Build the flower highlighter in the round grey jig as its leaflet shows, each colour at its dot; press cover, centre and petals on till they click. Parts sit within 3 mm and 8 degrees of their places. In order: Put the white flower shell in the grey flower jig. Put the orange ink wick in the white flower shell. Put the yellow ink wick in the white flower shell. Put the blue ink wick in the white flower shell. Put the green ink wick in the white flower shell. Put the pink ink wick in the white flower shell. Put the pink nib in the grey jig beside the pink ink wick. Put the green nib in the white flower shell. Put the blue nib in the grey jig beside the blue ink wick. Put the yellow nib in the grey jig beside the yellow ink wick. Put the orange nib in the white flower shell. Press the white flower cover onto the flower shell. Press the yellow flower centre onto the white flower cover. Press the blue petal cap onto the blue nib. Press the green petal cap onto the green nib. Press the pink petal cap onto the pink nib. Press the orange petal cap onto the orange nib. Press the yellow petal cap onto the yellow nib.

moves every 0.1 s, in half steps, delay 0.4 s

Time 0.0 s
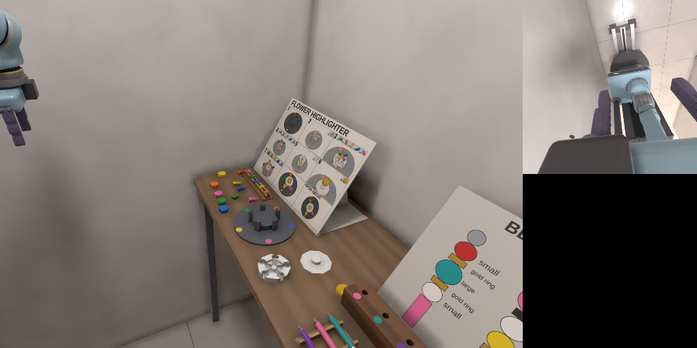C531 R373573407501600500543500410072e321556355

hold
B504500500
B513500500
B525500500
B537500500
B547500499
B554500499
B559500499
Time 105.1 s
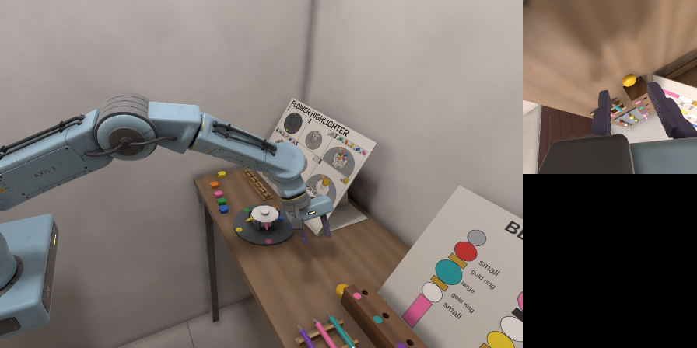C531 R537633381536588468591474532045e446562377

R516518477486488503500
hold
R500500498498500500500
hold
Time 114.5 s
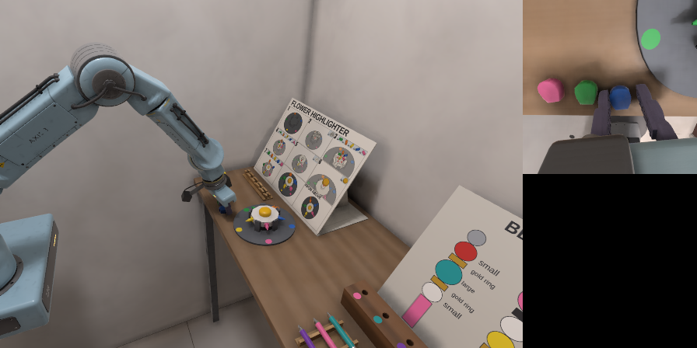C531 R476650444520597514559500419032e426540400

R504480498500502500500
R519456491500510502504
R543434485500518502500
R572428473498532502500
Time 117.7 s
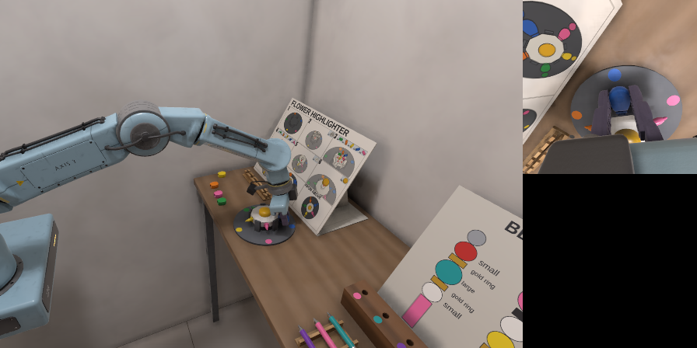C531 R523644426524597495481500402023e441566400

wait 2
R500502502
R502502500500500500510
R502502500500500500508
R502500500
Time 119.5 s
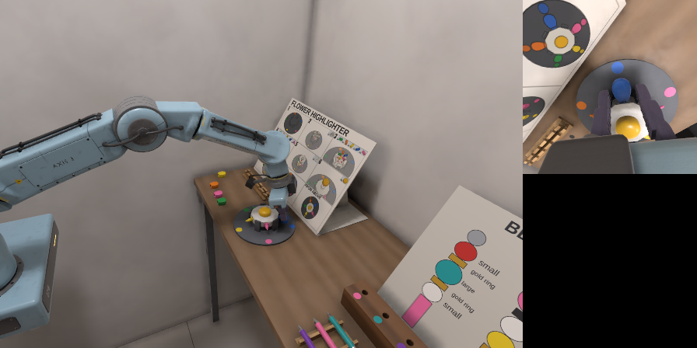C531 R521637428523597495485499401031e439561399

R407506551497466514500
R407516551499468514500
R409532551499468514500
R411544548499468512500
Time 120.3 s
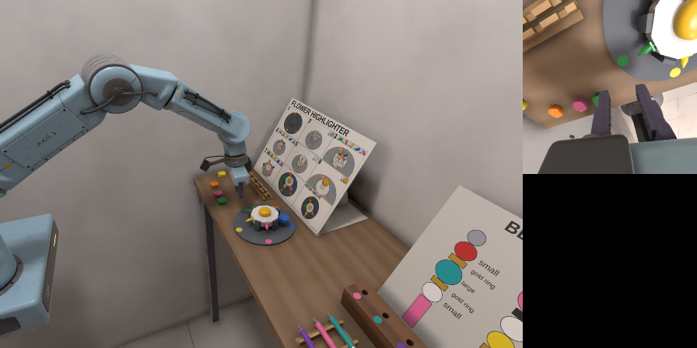C531 R482639449505600499532497405031e427545406

R492504503
hold
hold
hold
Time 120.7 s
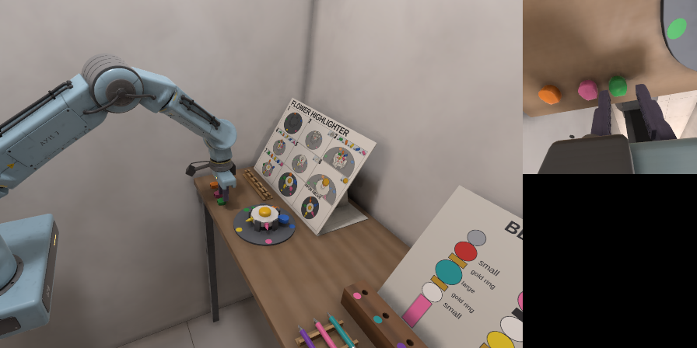C531 R473645454500600499543499410031e426546408

hold
R502506500502496500500
R500512500502494500500
R500516500500496500500
R500516500
R500516500
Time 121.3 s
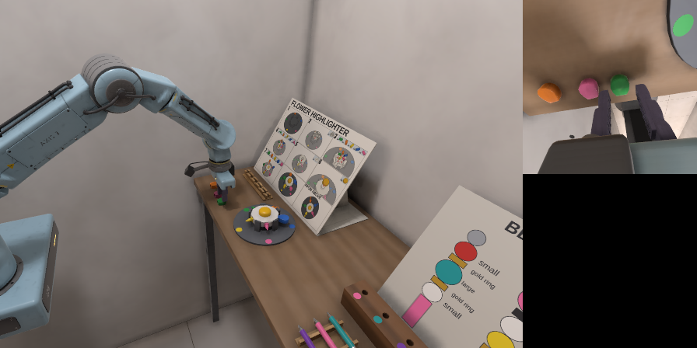C531 R473645455500600500545500411031e426546408

R500516500
R500512498
R502508496500500500487
hold
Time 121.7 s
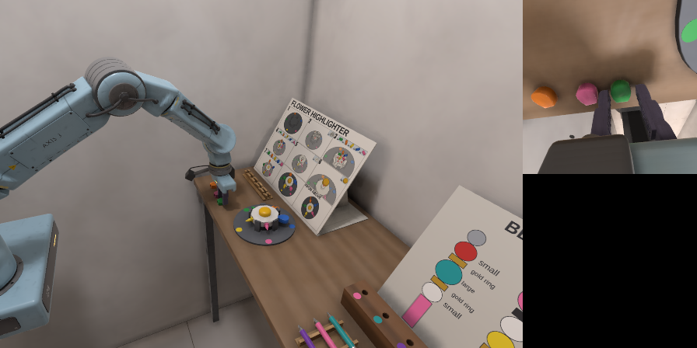C531 R473648454500600500546500411031e427548409

hold
hold
R500498500
R500490500500500498493
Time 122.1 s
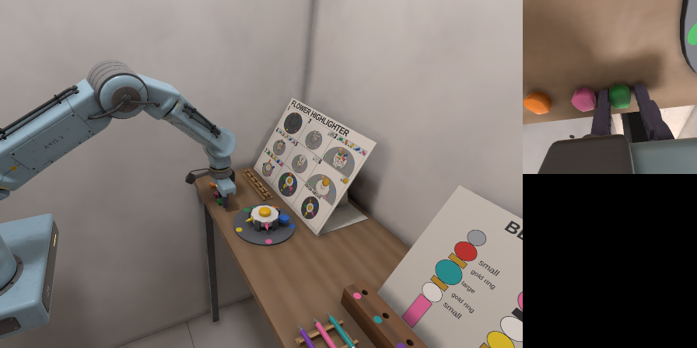C531 R473650454500600500546500411026e428549409

R500482500500498500500
R504476498500486500504
R511476491500470500500
R519482485500446500500
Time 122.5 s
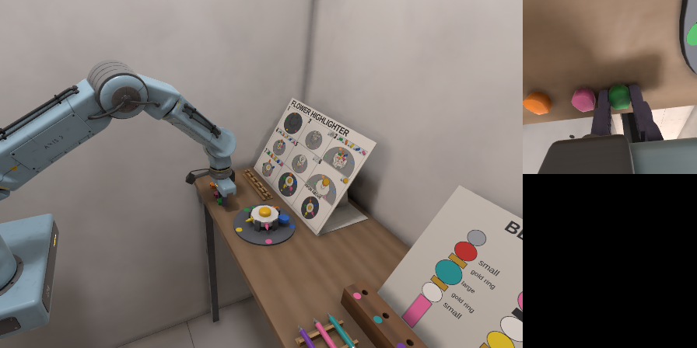C531 R473650454500600500546500411023e428549409

R528492478500422500500
R532500474500412500500
R532502472500406500500e535520453
R532500474500404500500e533522454
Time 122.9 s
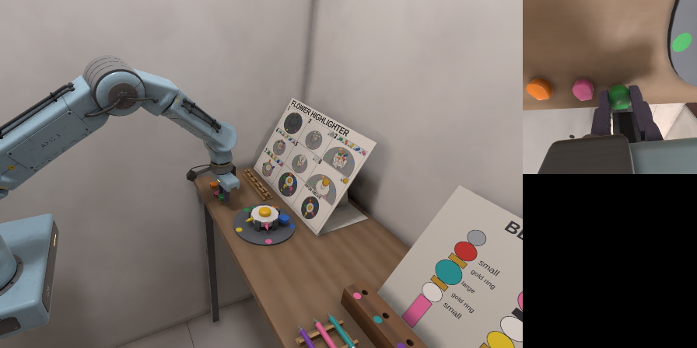C531 R474645453501600500561500421023e427547407

R534500473500406502500e527522460
R532500474502406502500e524520466
R532500474502408500500e520518467
R528500478500418498500
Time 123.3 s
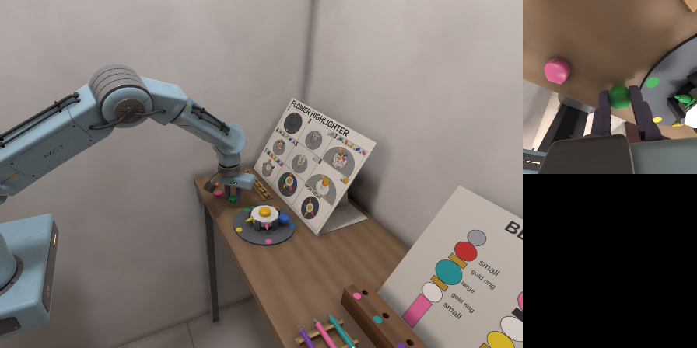C531 R481645447501600500597499477023e434549398

R523500482500434500500
R513500489500458500500
R507502491500478500500
hold
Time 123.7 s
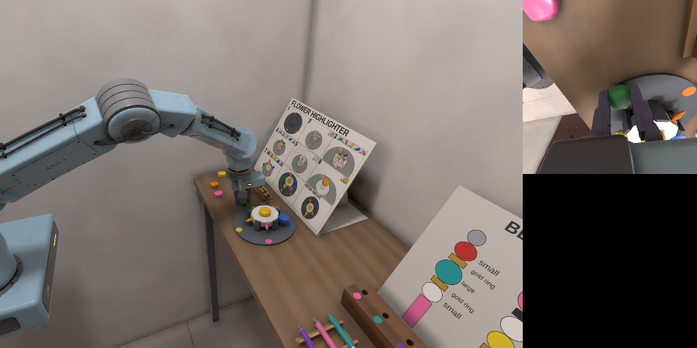C531 R489645441501600500585500552023e440555389

hold
R500500502500500500500
hold
R500500500
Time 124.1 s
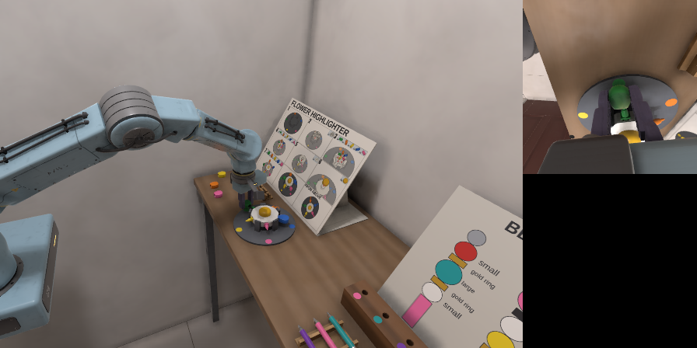C531 R491645439500600500573500569023e441556387

R502498500
R506498498502502500500
R510500493
R511500487500500500500
R511500487
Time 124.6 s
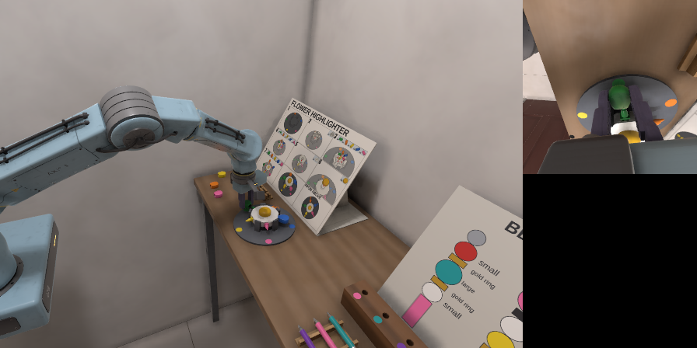C531 R492645439500600500573500569023e441557387

R513500487500498500500
R511500487
R507500489
R506500494
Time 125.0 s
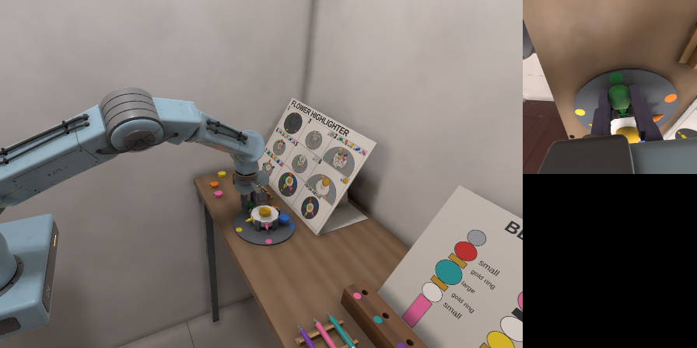C531 R494644437500600500573499568023e442557386

R506500496
R504500496
hold
hold
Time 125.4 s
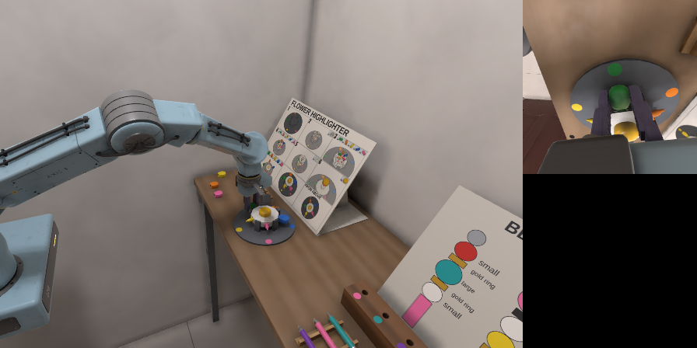C531 R496644435500600501572499569023e442558385

hold
hold
R502500498
R500500500498500500510
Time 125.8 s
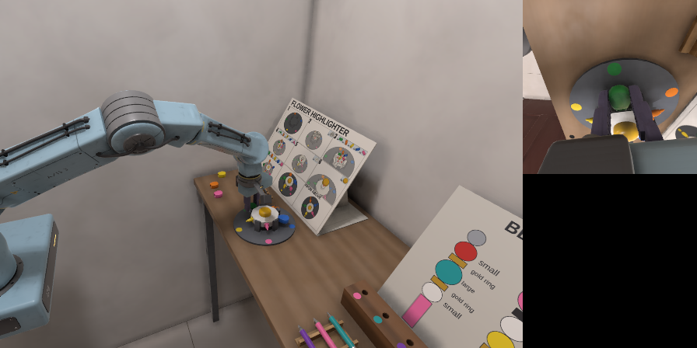C531 R496644435500600501572499569023e442558385

R500500500500500500508
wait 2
R498500500
R498498498
R496496496
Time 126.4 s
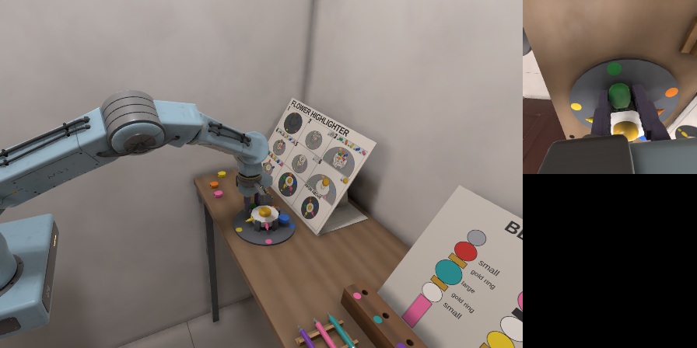C531 R496644435500600501572499569031e442558384

R498490498
R498482500500502500500
R494470506500510500500
R487462515498524500500
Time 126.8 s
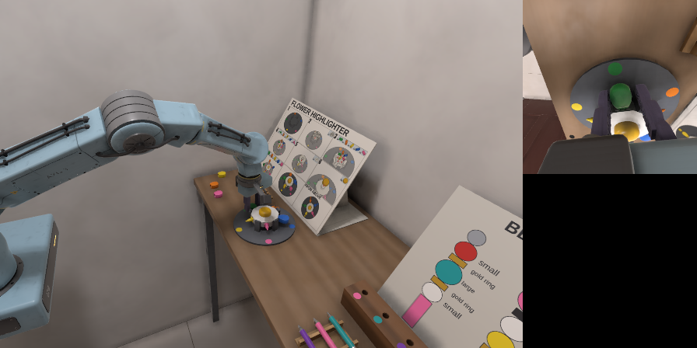C531 R496644435500600501572499569031e442558384

R472470532498548500500
R461482545500570500500
R454492551500582500500e470472550
R454498551500586500500e468476556
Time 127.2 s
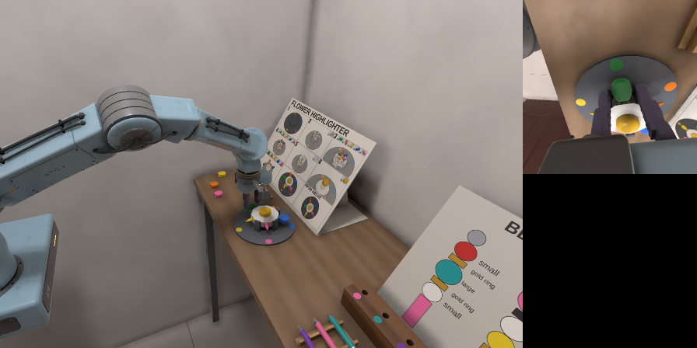C531 R494639436500600501576499565031e440553385

R454502555500588500500
R454506555500590500500
R450518556498590500500
R452528554498586500500
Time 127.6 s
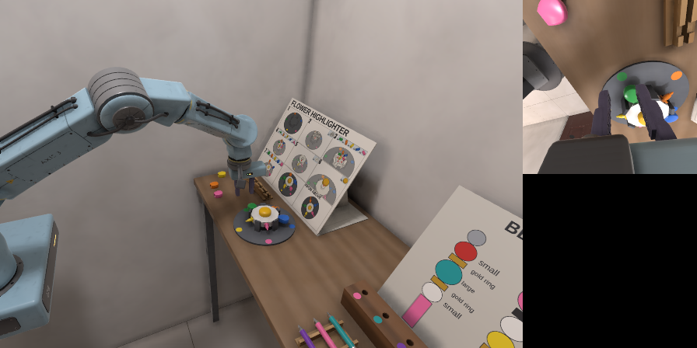C531 R485636445500600500599500516031e433547395

R459532547500576500500
R467530538500562500500
R478522524500542500500
R489512513500520500500
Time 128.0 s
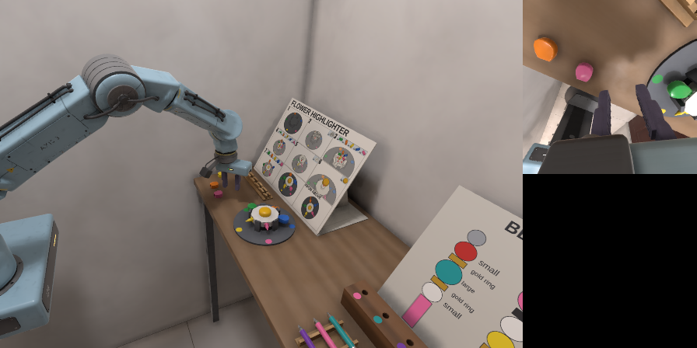C531 R476638456501600500591500458031e428546404

R498504502500508500500
hold
hold
R498506500500496500500
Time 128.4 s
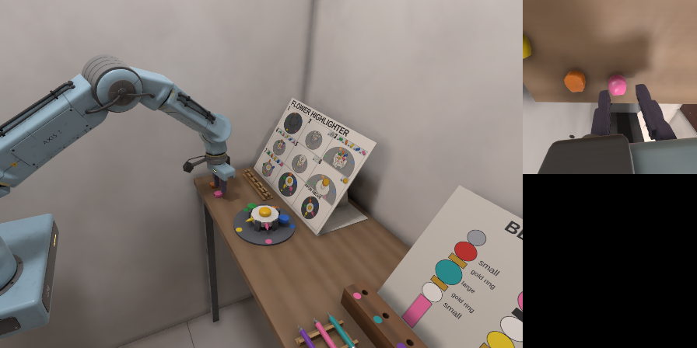C531 R468644465501600500560500420031e423548414

R498514498
R498518498
R500516500
R500516500
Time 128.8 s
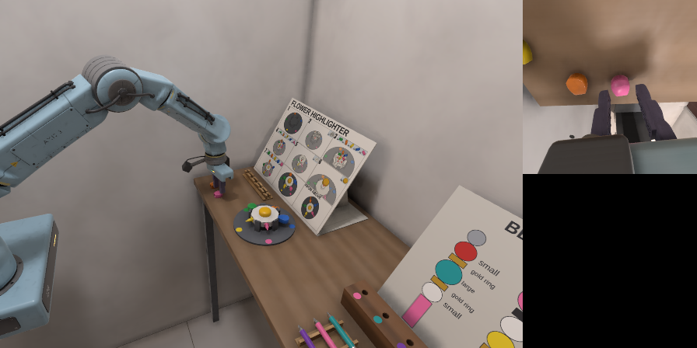C531 R468645465501600500559500419031e423548415

R500514500
R502512498
R502508498500498500487
R502504498
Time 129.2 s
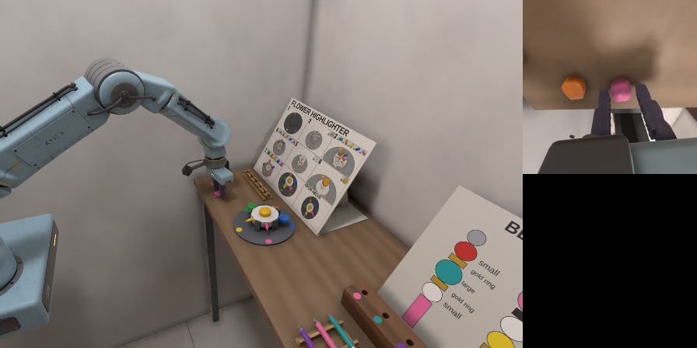C531 R468648465501600500560500420031e424550415

hold
hold
hold
R500492500500502500493
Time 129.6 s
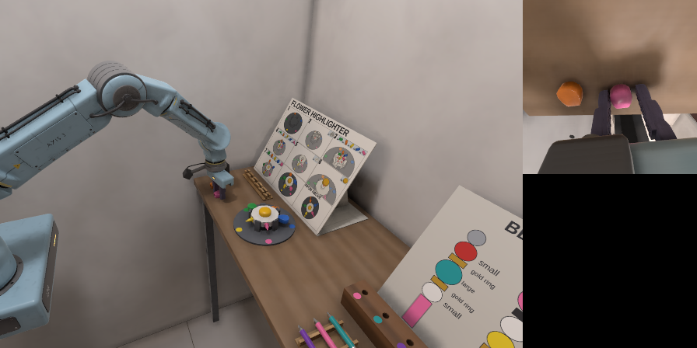C531 R468650464501600500560500420031e425551415

R502482498
R509462487500512500504
R520446472500528500500
R538440449500552500500
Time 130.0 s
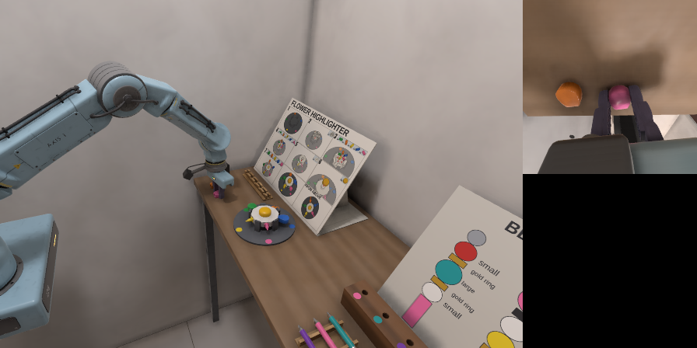C531 R468650464501600500560500420023e425551415

R555450428500574502500
R564468417500584502500
R568484413500590500500
R566494415500590500500
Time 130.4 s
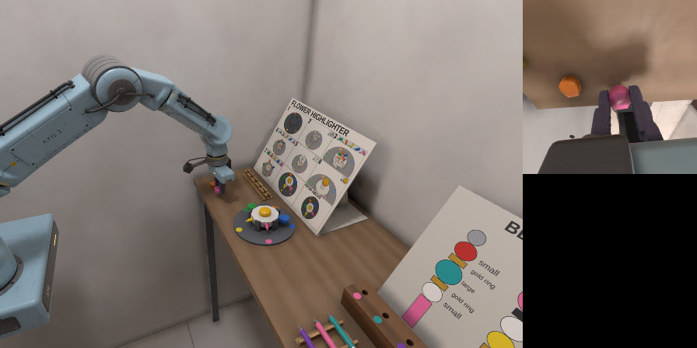C531 R470643461501600500551500414023e423546413

R568498413500590500500
R568500413500588500500
R566502411500590500500
R566504413500590500500
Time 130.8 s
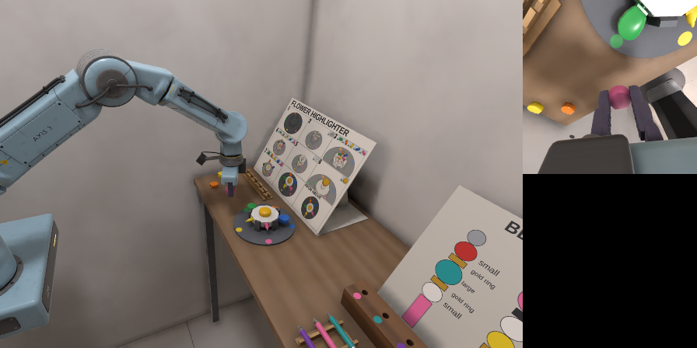C531 R486635442500600500482500402023e426543405

R564506417500586500500
R557520426500574500500
R546534441500560498500
R526538466500536498500
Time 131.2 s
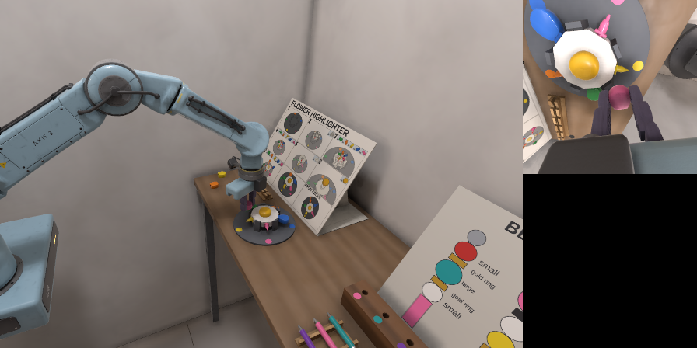C531 R501635422500600500424500435023e432548400

R513536483500518500500
R504526494
R500514498
hold
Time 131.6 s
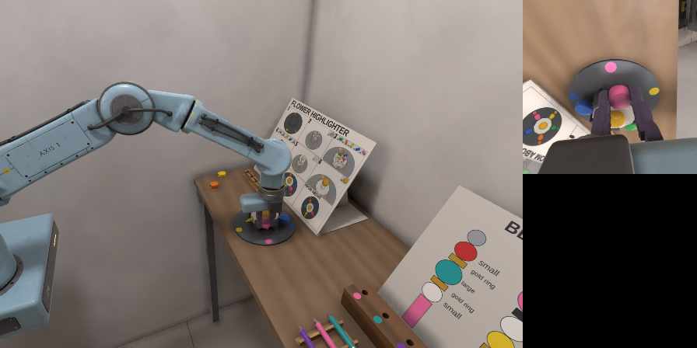C531 R512640408500600500402500482023e438557396

hold
hold
R500500504500502500500
R499500508
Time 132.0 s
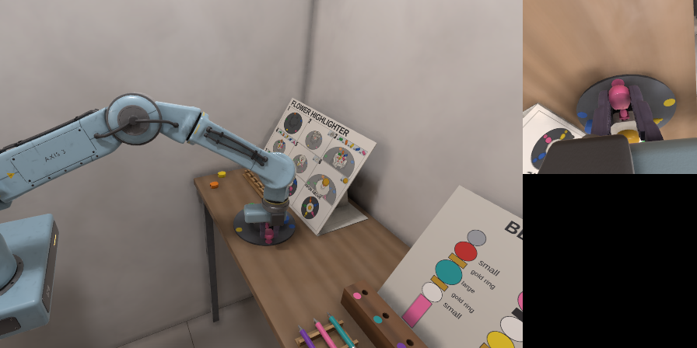C531 R513645406500600500401500487023e440560396

R499500512
R497500516
R497500518
R499500518
R499500516
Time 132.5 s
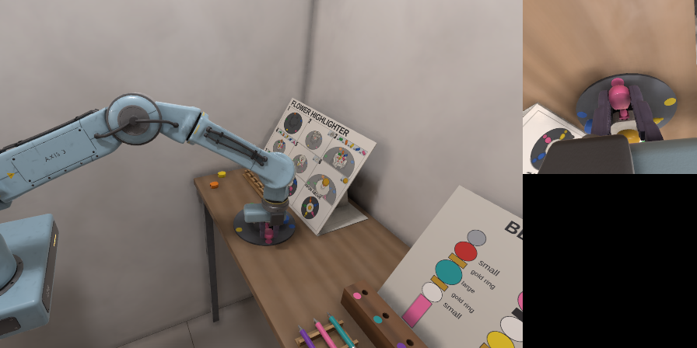C531 R513645407500600500401500488023e439560397

R499500512
R499500510
R499500508
R499500508500500500500
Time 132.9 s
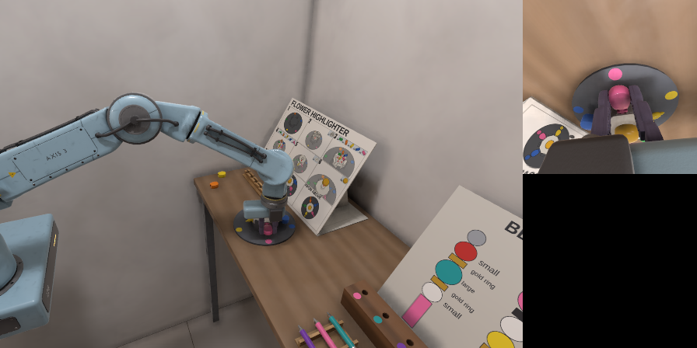C531 R512645411500600500401500488023e439560399

hold
hold
R500500504
R500500502502500502510
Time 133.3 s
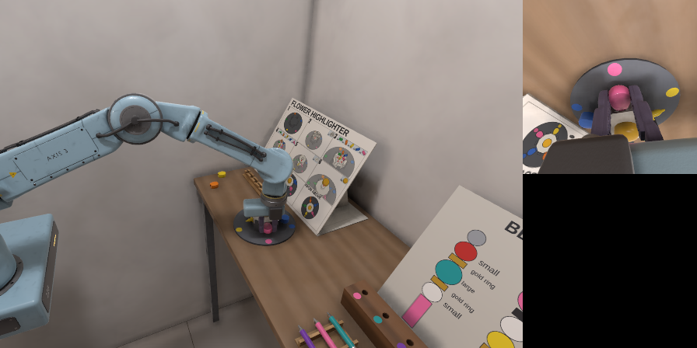C531 R512645412500600500401500487023e439561400

R500500502502500500508
hold
hold
hold
R502500500
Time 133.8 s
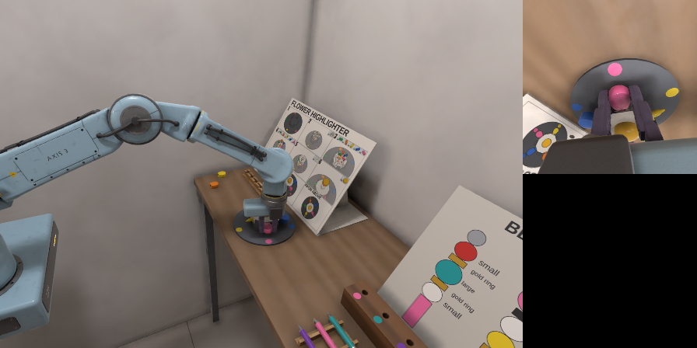C531 R512645413500600500401500487027e439561400

R504496500
R504488500
R502480500
R500462502500498500500
R495448508500494500500
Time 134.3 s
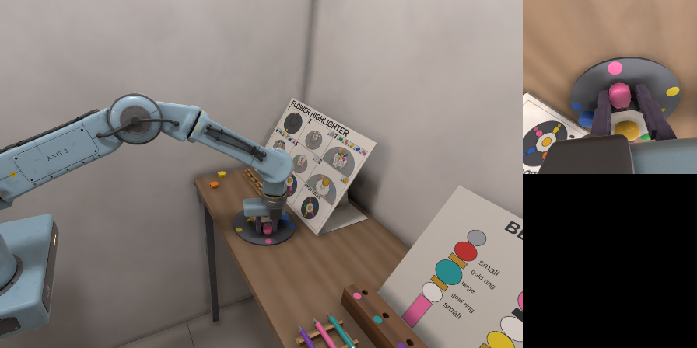C531 R512645413500600500401500487031e439561400

R480454528500476500500
R463470549500456498500e475458510
R447484572502438496500
R436494585502426496500
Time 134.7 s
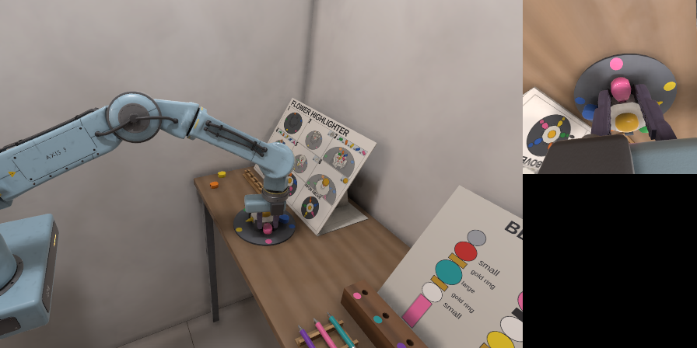C531 R513640413500600500401500486031e438559399

R431500595500420496500
R432500593500420494500
R434500591500420494500
R432500591500420494500
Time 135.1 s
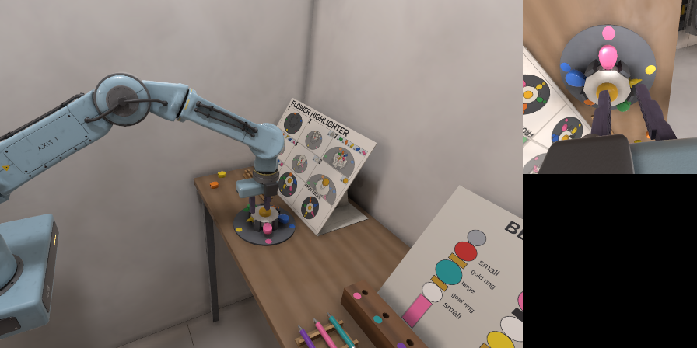C531 R505632423502600501410502457031e432550401

R432504593498418494500
R432510591498420494500
R432526591497422492500
R434540587497424492500
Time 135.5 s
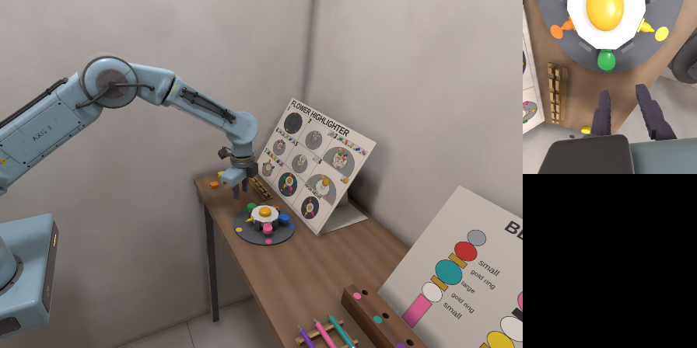C531 R490632443505600503452505412031e425543408

R440548581495430492500
R453544566498442494500
R469528544498462496500
R485514521500482498500
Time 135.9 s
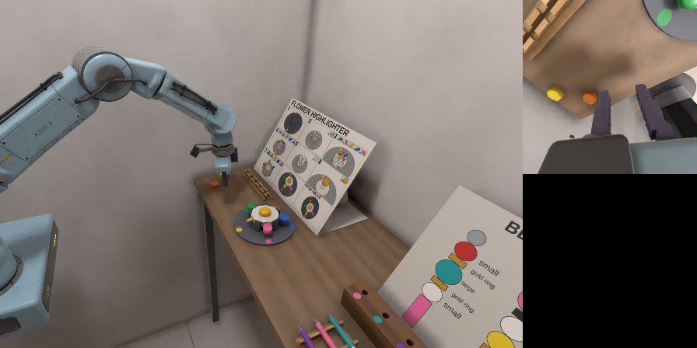C531 R475635464508600505512504401031e419542415

R492506507500494498500
hold
hold
hold
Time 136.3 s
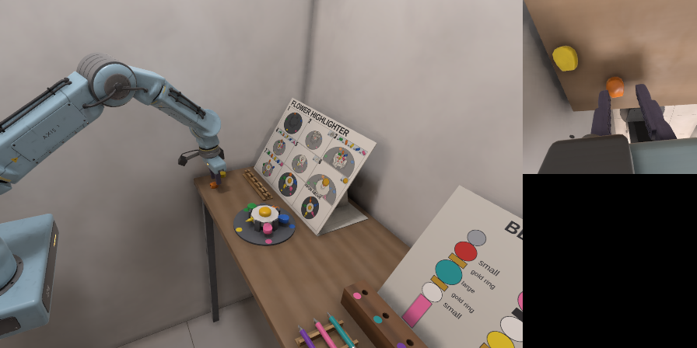C531 R464644479510599506555500417031e417548423

hold
hold
R500506500500498500500
R500512500
R500516500
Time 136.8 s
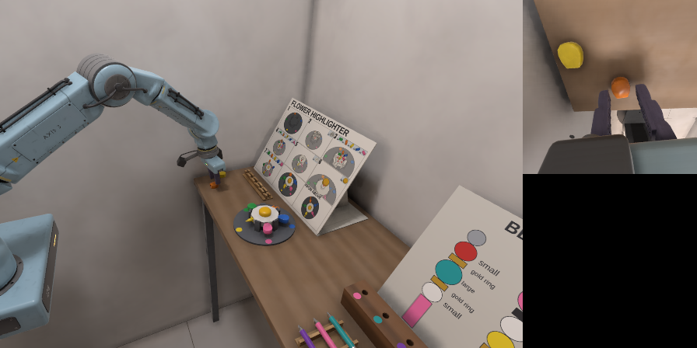C531 R463645479510599506556500417031e416548423

R500514500
R500514500
R500514500
R502512498
R502508498500500500487
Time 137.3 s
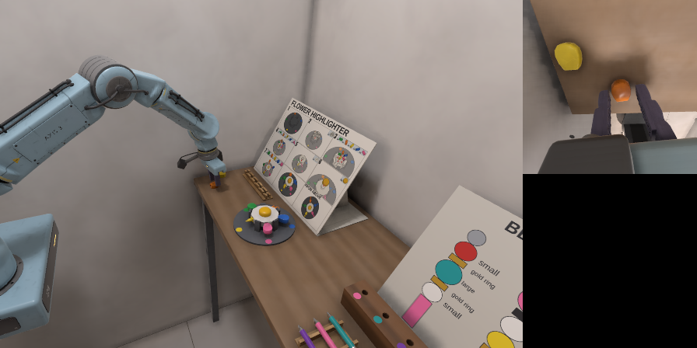C531 R463647479510599507557500418031e417549423

R502504498
hold
hold
hold
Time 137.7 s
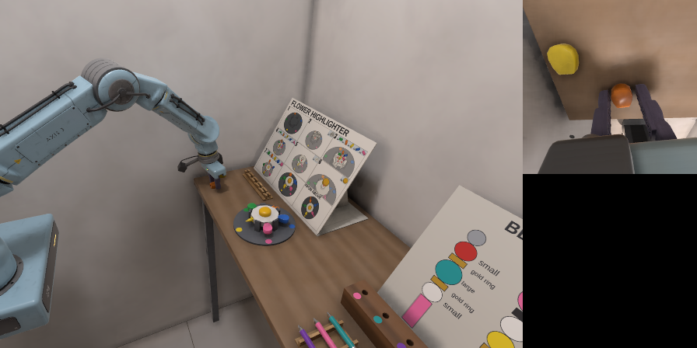C531 R463650479510599507557500418031e418551424

R500500500500500500493
R500498500
R500490500500500500504
R502482498500498500500
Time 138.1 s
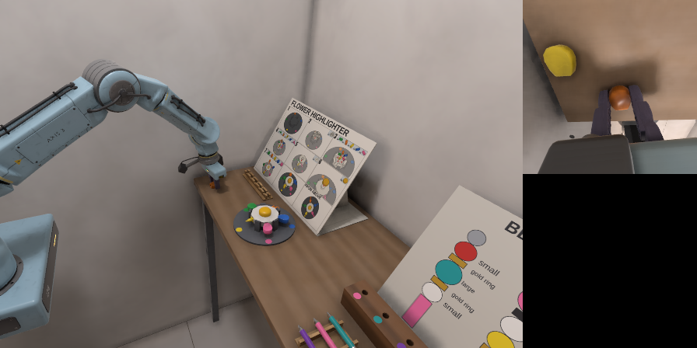C531 R464650479510599507557500418024e418551424

R511476491500494500500
R527474482500488500500
R554482466500476500500
R577494452500466500500
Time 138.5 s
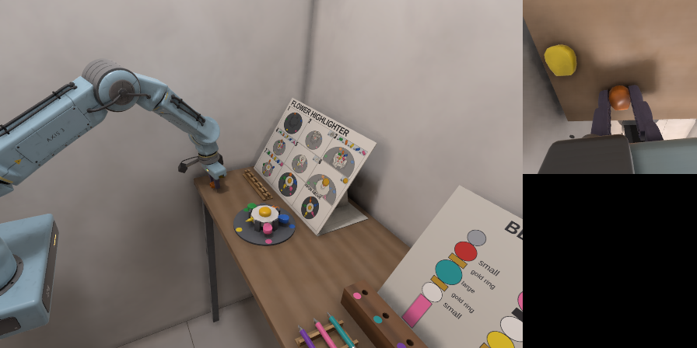C531 R464649479510599507557500418023e418551424

R586500444498462500500
R588500442498462498500
R592500441500466498500
R594502439500474500500
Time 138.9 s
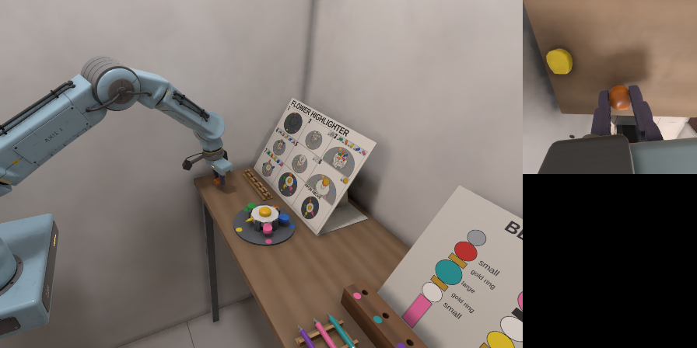C531 R470644474510599507565499424023e421549419

R590502441502484500500
R588500444502492502500
R577500450502498502500
R561502460
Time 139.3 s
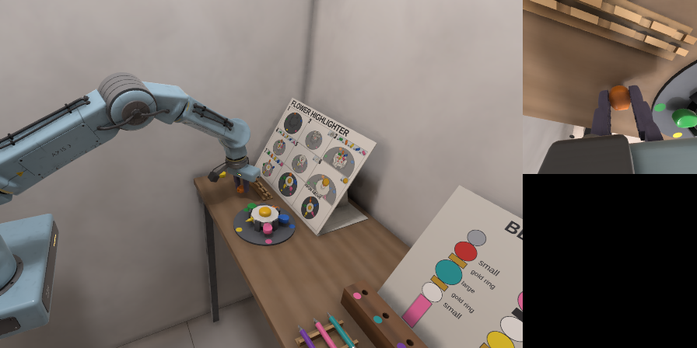C531 R493644460508599509585498447023e435560406

R540500475
R519500489
R506500498500500500500
hold
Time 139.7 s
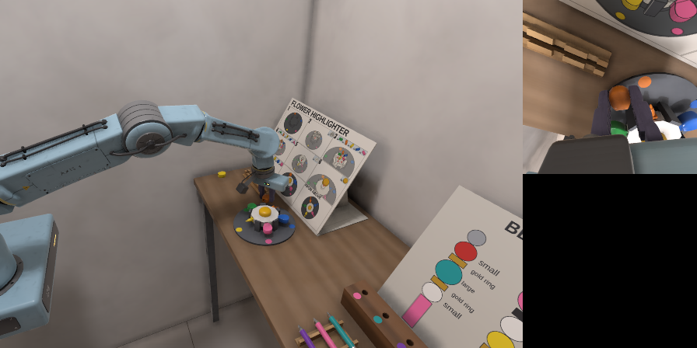C531 R509644450506599510588500452023e441569401

hold
hold
R500500498
R500500494
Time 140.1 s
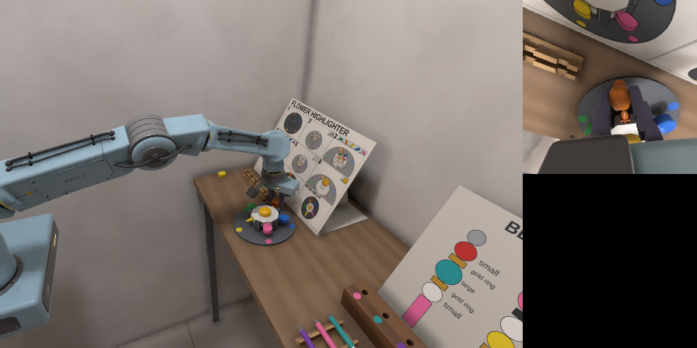C531 R515644446506599511588500452023e443575400

R497500488
R493500486
R491500485
R491498485
R493498486
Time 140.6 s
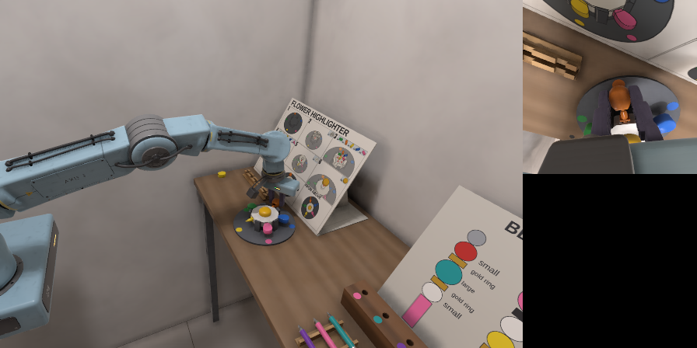C531 R515645445506599510588500452023e443575400

R495500488
R495500492
R497500492
R498500494498500500500
